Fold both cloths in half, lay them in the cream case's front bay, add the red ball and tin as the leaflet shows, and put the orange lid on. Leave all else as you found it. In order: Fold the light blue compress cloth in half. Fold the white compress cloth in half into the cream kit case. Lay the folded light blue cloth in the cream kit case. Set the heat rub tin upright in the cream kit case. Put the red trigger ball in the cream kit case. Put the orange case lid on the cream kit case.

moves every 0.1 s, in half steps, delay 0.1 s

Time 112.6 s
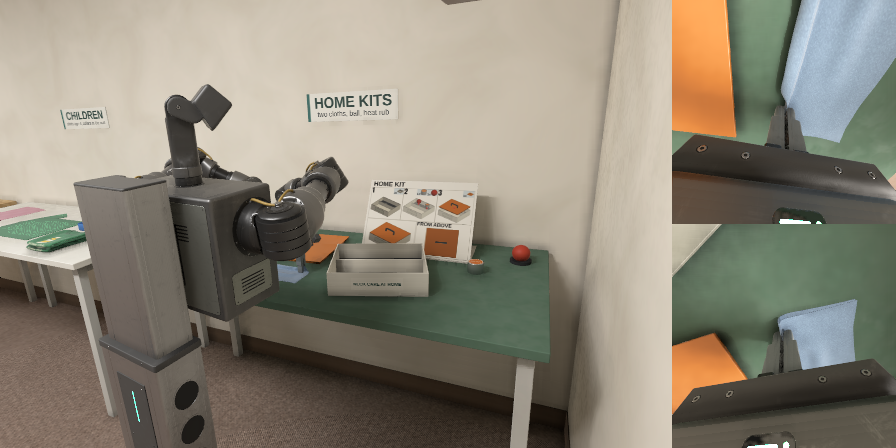C516 R462647599500600501454501411002e491554549 L421647620500600501454501411002e368545621

R491450481 L489450481e487460492
R486414476e508432487 L488412475e478434485
R484394470 L488392469
R483382468 L485382466
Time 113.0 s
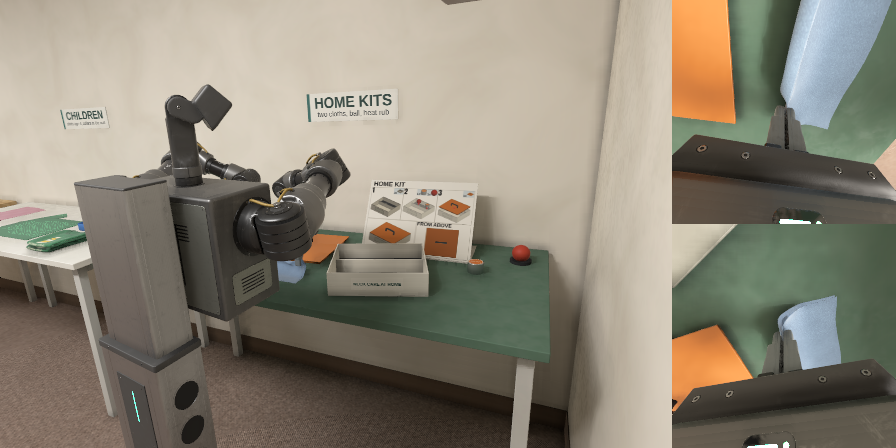C516 R460634595500600501454501411002e494543547 L419634616500600501454501411002e364535619

R483380468e498406474 L483380466
R487378467e495398466 L487378465498500500500
R497382464498498500500e501404462 L495382462498498500500
R529398462498494500500e523412452 L523398452498494500500
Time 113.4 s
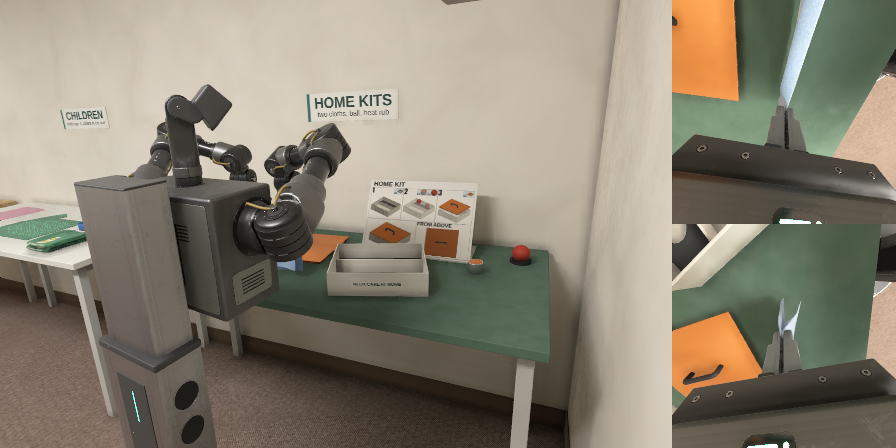C516 R458611589500600500454500411002e494526540 L416611610501600500454500411002e358521613

R565420460498488500500e544422443 L557420443500488502500
R602452463498482500500e566442442 L590452437498482502500
R618476467500480500500e577468445 L606476438498480502500
R625490470500480500500e581482448 L613488439498480500500
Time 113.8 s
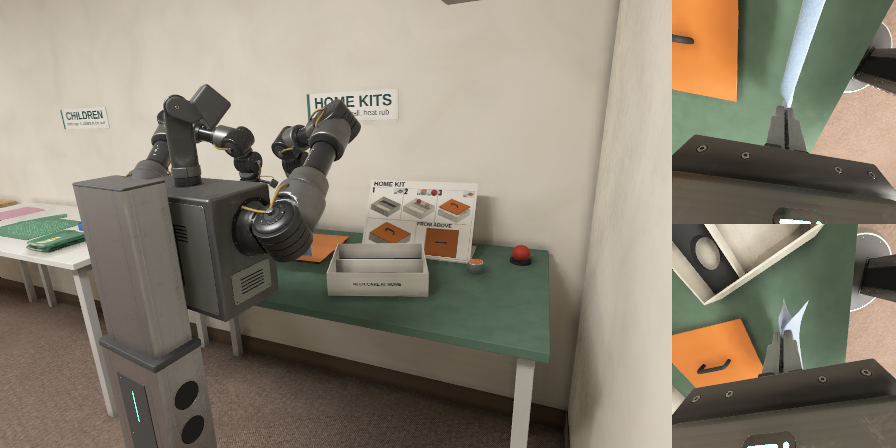C516 R473600582500600500463500407002e505514530 L430600599500600500463500407002e371513608

R623492470500480500500 L611492440500480500500
R621490471500480500500 L610490438502480498500
R621490469500480498500 L612492437502480498500
R621492471500480498500 L615490439500480498500
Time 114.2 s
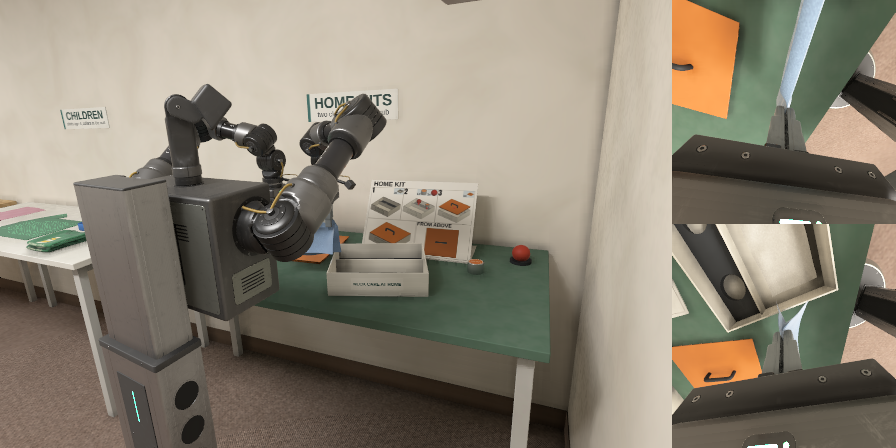C516 R496598576499600500476500403002e520512520 L451598588500600500476500403002e393512602

R619492471500480498500 L615492439500480500500e607500442
R619492471500480500500 L613492439500478500500e605502432
R619490471500480500500 L614490437500480498500e604504424
R617490471500480500500 L613490439500480498500
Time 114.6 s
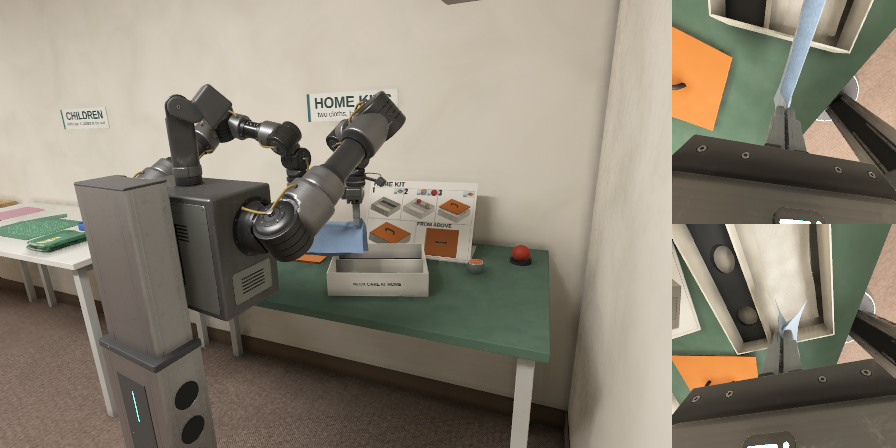C516 R519597571499600500489500401002e529512510 L472597576499600500489500401002e413512590

R609490472500480498500 L607490442500482498500
R590492477500484498500 L588494453500484500500
R566494484500488498500 L566496464502488498500
R537496493 L536496483
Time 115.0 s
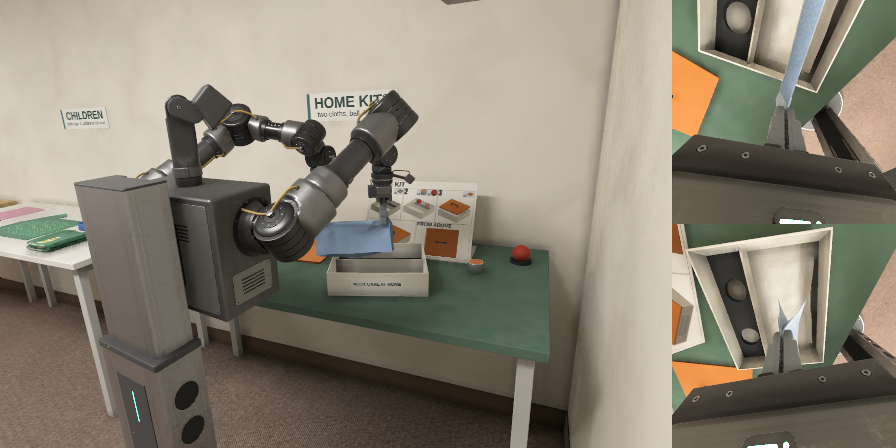C516 R536595567499600500499500400002e534511505 L490596567499600500499500400002e428515576

L513498494
hold
hold
hold
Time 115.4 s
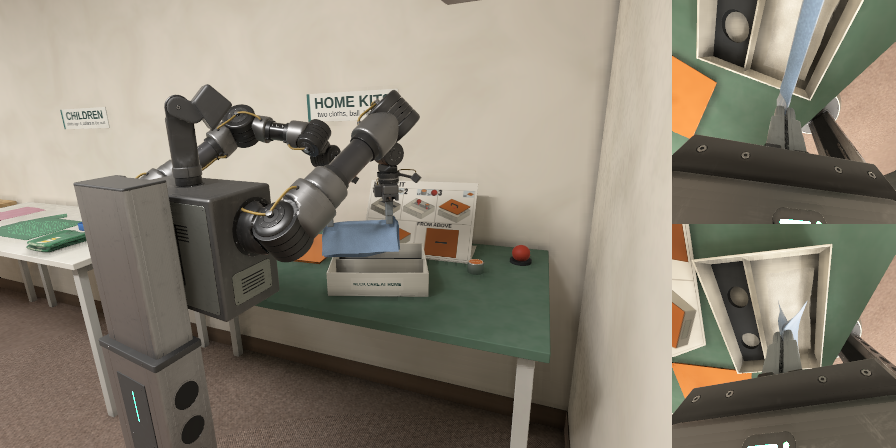C516 R538595566500600500500500400002e534511505 L491595566501600500500500400002e429515574

hold
R500500498
B500500492
B500500477
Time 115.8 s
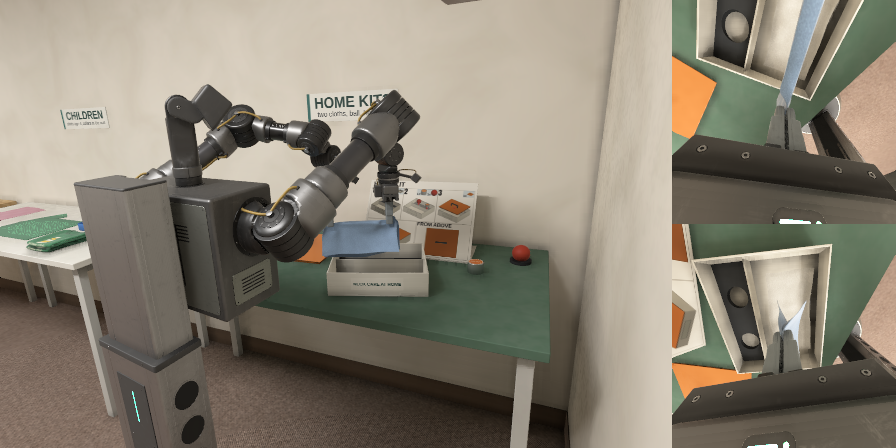C516 R538595566500600500500500400002e534511504 L492595566501600500500500400002e430515574

R502500498 B500500460
L503500495500500502500 B500500452
B500500457
B500500474
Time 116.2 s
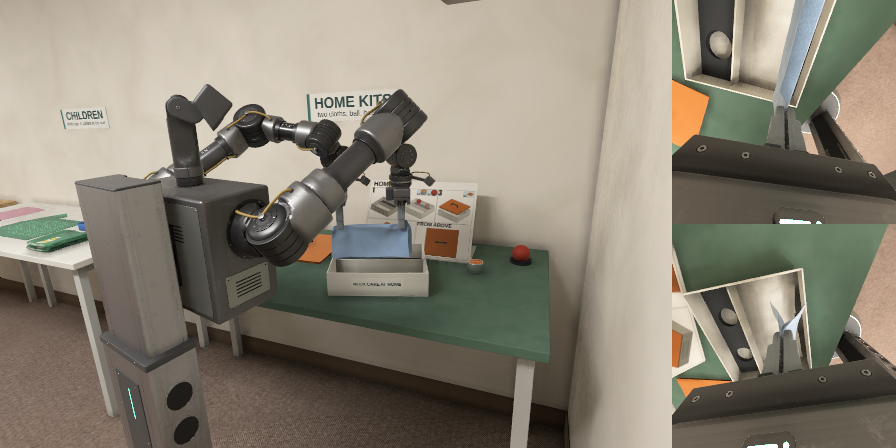C516 R549595549500600500488500401002e536512488 L502595554500600500488500401002e441515570

hold
R493498507
hold
R500500500
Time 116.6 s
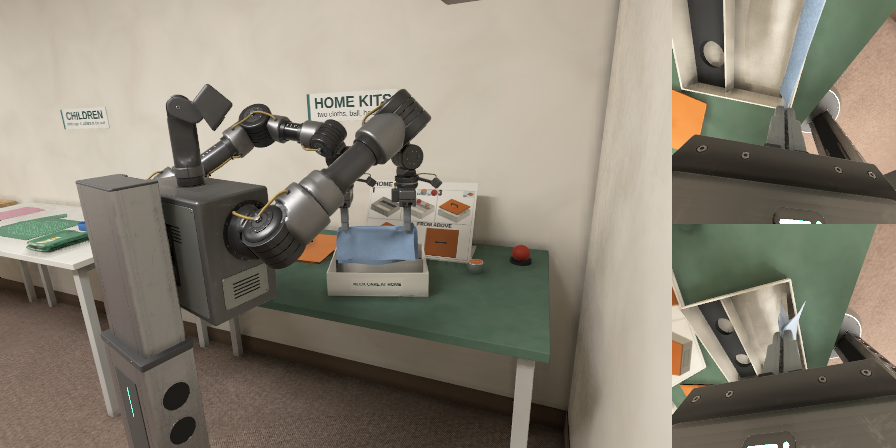C516 R549595548500600500487500401002e536511487 L503595554500600500486500401002e443515570

hold
hold
hold
L496498503
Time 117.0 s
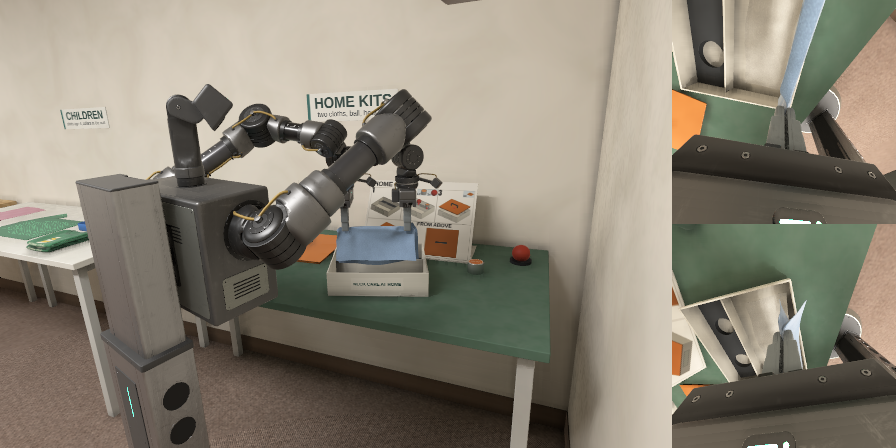C516 R549595547500600500487500401002e536512486 L503595553500600500486500401002e443515570

hold
hold
hold
hold
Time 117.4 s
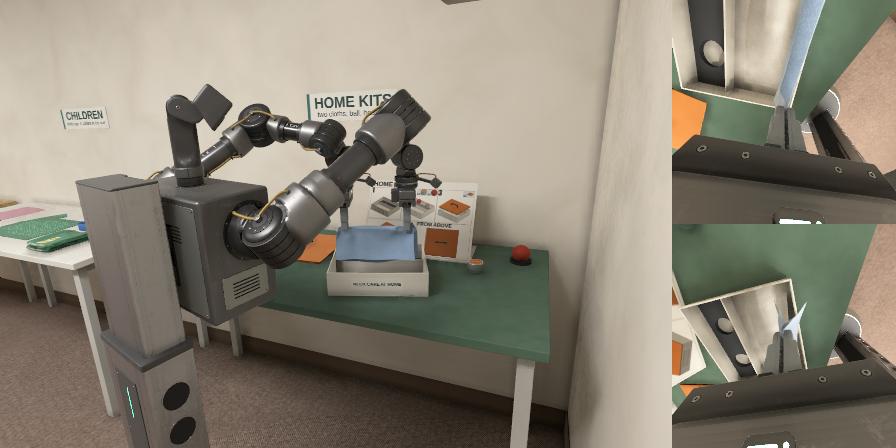C516 R549595547500600500487500401002e536512487 L503595553500600500486500401002e442515570

hold
hold
hold
hold
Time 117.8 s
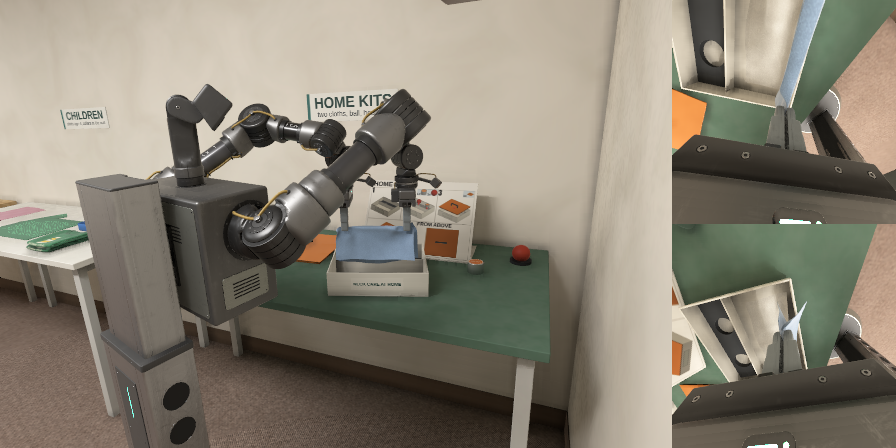C516 R549595547500600500487500401002e536512487 L503595553500600500486500401002e442515570

hold
hold
hold
hold
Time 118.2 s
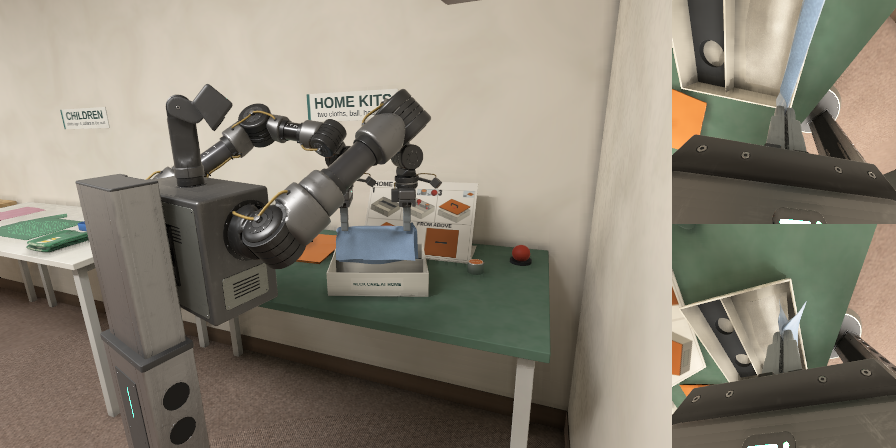C516 R549595547500600500487500401002e536512487 L503595553500600500486500401002e442515570

R500524498 L500524498
R499552494 L499552496
R499578492e536552497 L499578492
R501584490e540560496 L503584490
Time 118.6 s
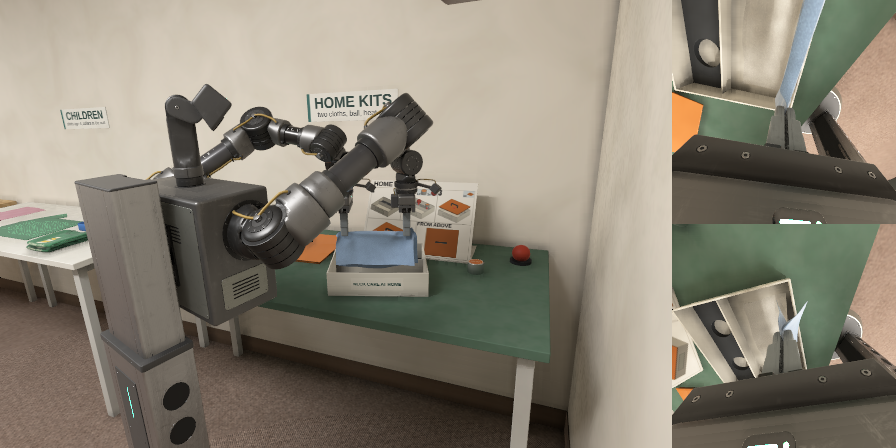C516 R549603546500600500487500401002e540516486 L503603553500600500487500401002e444520572

R500588488 L500588488
R499588490 L499586490
R499584504 L499584504
R503578524e514566528 L501580524
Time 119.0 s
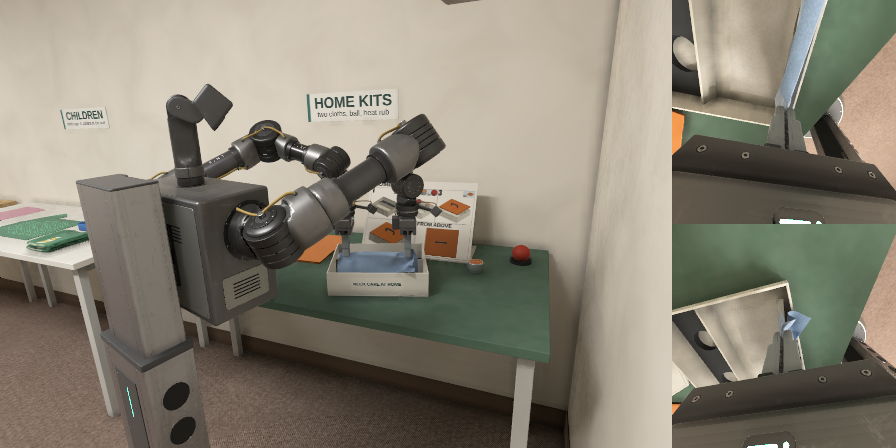C516 R549620545500600500487500401002e545527487 L503619551500600500486500401002e448530575

R507566548 L507568548
R509558565 L509556565
R509550574 L509548574
R509546576 L509546576
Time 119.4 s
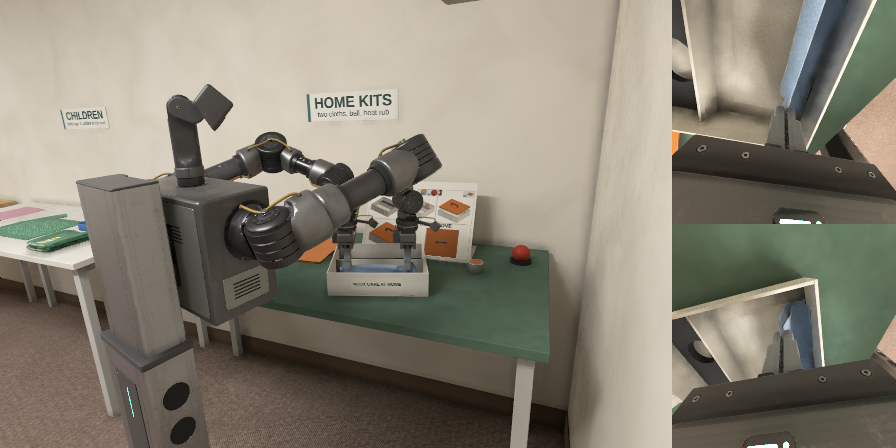C516 R551631555500600499487499401002e543538498 L504631562500600500486500401002e449538579

R509546576 L509546576
R511546573e456564575 L511546573
R509542565 L507542566
R508534553 L506532556
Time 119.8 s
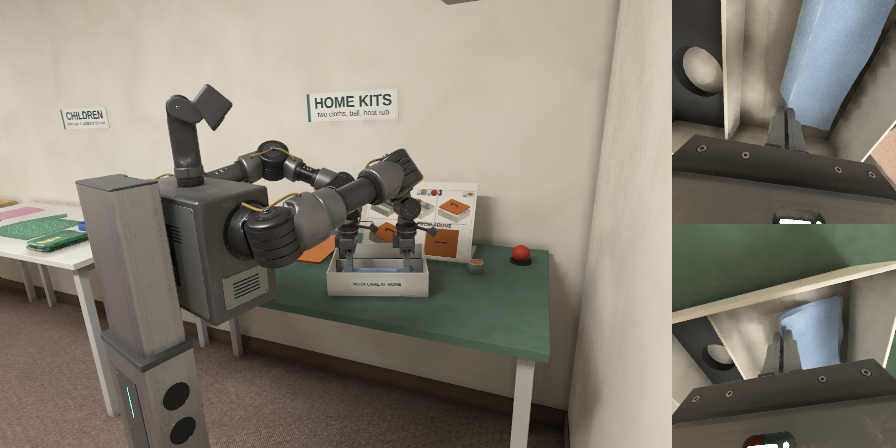C516 R552640569499600499487499401002e535549513 L506640575500600500486499401002e449545583

R505518532 L505518532
L502506512
hold
R500500498
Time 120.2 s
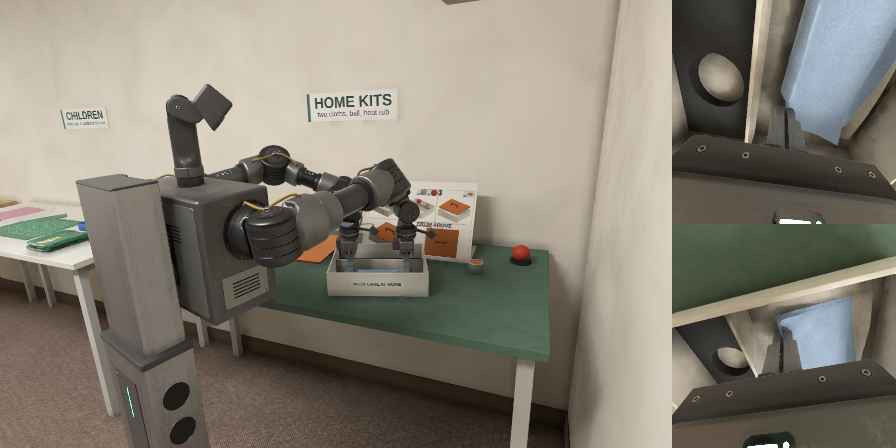C516 R553642573500600500487500401002e531553517 L507642579500600500486500401002e449547583

hold
hold
R500498500500500500518 L498498500500500500518
hold
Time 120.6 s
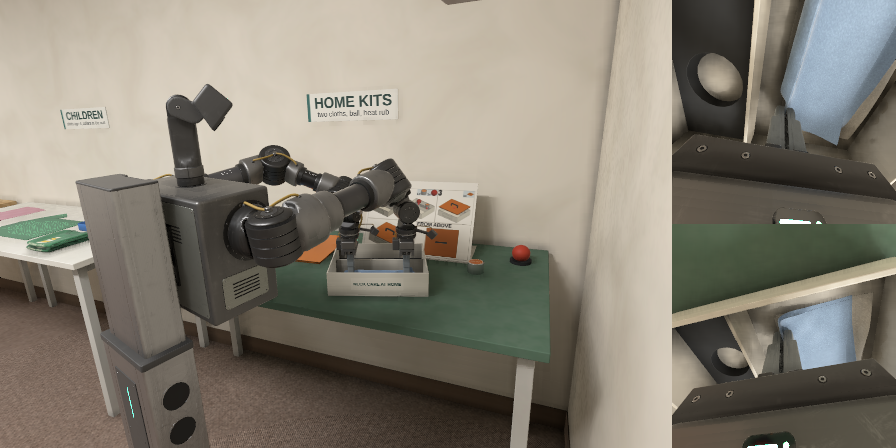C516 R553642573500600500487500401002e531553517 L507642579500600500486500401002e449547583

R500496500 L500496500
hold
R498496500 L500496500
R500492500 L500492500
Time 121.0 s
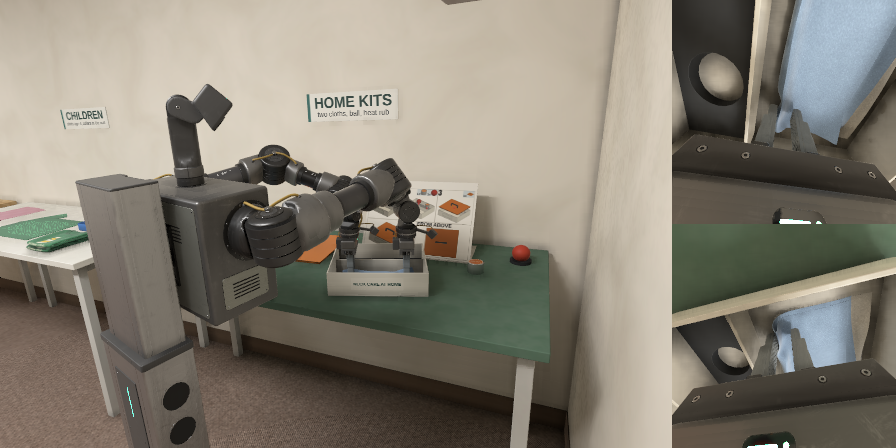C516 R553642573500600500487500401020e531553517 L507642579500600500486500401020e449547583

R500474500 L500474500
R500450500 L500450500
R500424500 L500424500
R500410498 L500410498
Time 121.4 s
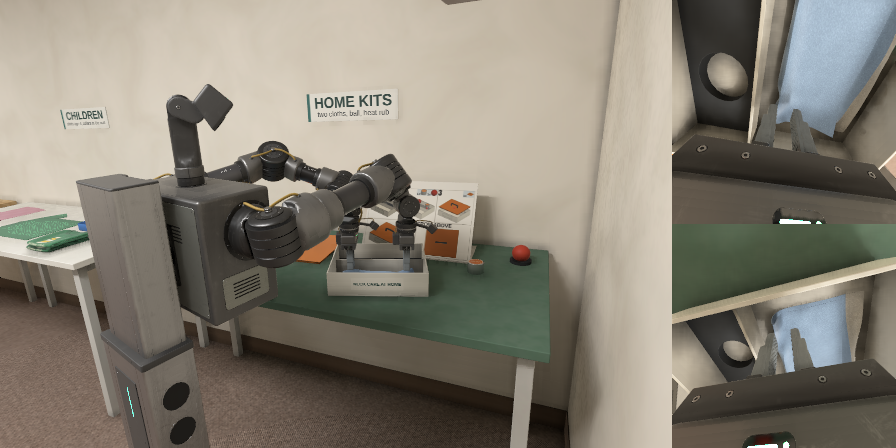C516 R553634573500600500487500401020e531548516 L507634580500600500486500401020e448541583

R500416498 L500418498
R498438498 L498438498
R500466500 L500466500
hold
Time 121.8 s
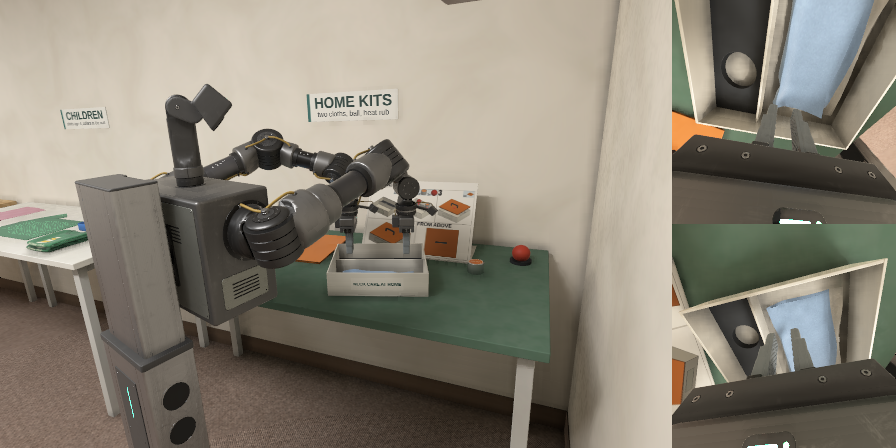C516 R553621573500600500487500401020e529540516 L506621579500600500486500401020e446533581

hold
L500500500
hold
R496496486 L491500509500496500540
R493492465 L475500526500488500540
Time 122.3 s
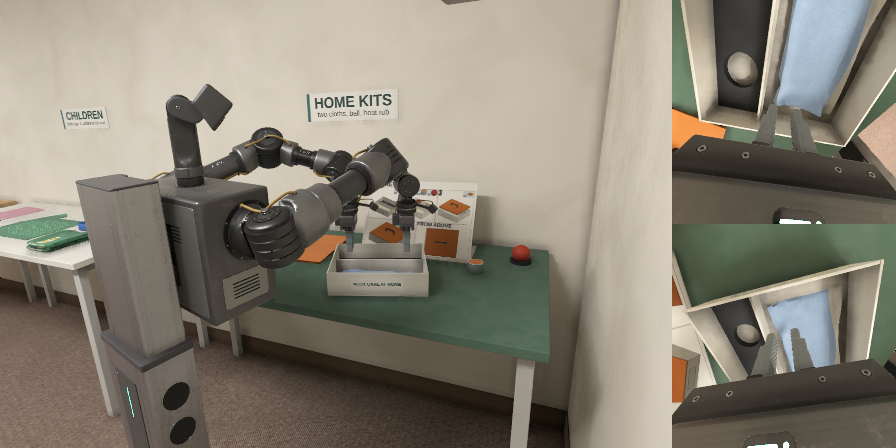C516 R553621573500600500487500401020e530539515 L507621579500600500486500401020e446533582

R489484437 L456502549500476500540
R483480411 L441500565500468500540
R479474396 L432500576500462500540
R478474386e560464384 L425500581500460500531
